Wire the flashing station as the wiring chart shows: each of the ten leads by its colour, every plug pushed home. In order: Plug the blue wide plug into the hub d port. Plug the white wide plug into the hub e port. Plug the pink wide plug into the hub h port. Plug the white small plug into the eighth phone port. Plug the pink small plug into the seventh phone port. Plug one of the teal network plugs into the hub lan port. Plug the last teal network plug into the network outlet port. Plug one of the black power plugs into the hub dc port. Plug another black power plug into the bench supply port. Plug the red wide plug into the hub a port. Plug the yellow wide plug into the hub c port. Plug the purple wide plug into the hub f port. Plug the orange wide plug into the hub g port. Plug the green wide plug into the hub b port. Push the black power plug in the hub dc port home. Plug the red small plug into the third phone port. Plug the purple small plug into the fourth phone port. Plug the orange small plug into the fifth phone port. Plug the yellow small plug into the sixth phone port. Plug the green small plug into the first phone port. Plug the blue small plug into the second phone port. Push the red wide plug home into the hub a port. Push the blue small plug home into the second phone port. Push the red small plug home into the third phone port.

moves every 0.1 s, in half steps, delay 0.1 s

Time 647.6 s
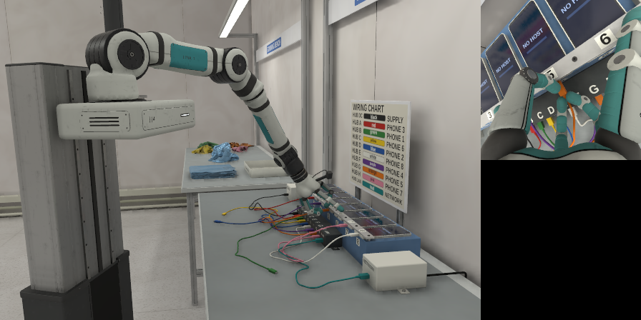C509 R574606613556582508419557488016t500485632i612464630m509514632r492514632l390465632e493478558

R508496499t500494500m497491494r500498497
R496496498t500491500m500495494r497502497
R496494498t500492500m502498495r496504498
R500492498m502501496r496506499
R500490498m502503499r496506501
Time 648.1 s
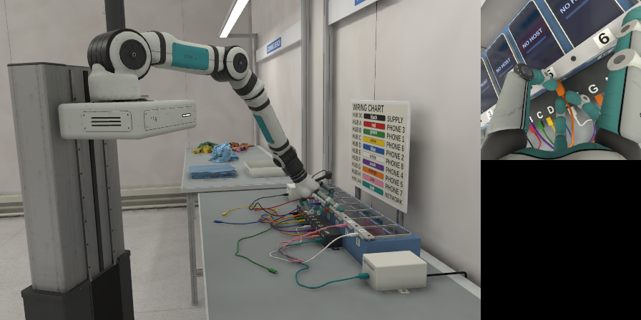C509 R574606612557582508419557488021t500477632i612464630m510511629r489514630l390465632e493477559

R498488498m503504501r497504502
R496482496m503506504r498503503
R494474497m503506504
R485468495m502505504
R478466496m501503502
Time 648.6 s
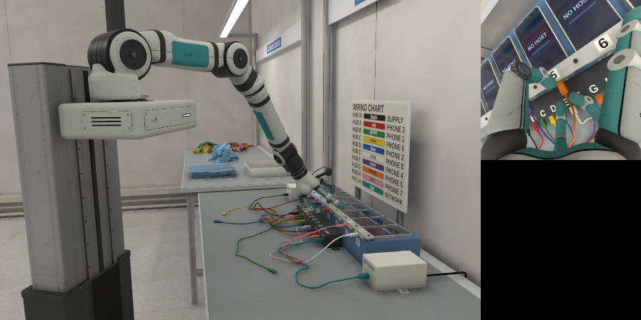C509 R574601613557582509419558488033t500475632i612464630m514518631r485520632l390465632e492470559

R471468495
R469472493
R479482494
hold
hold
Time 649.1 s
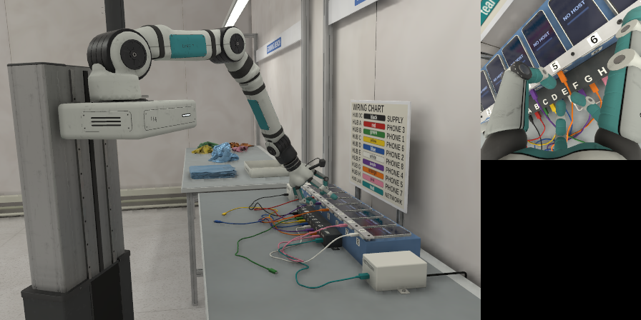C509 R568595612557582509419558488034t500475632i612464630m515520632r485520633l390465632e490463559

hold
B499501500
B498506500
B495512500
B493518500
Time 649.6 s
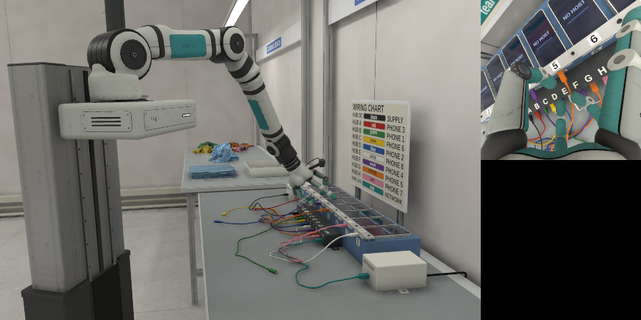C509 R568595612557582509419558488034t500475632i612464630m515520632r485520633l390465632e490463561

B490524500
B488529500
B486532500
B485536500
B484538500
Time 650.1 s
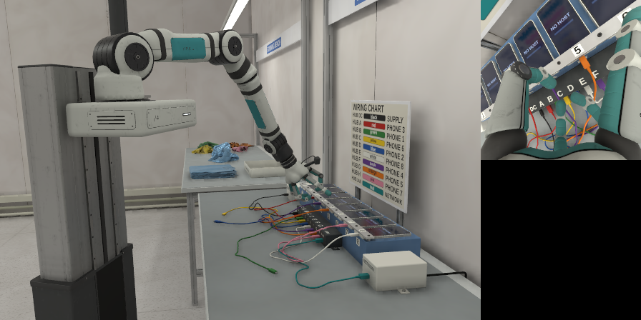C509 R566595628557582509419558488034t500475632i612464630m515520632r485520633l390465632e488463576

B484540500
B483540500
B483540500
B484538500
B485536500
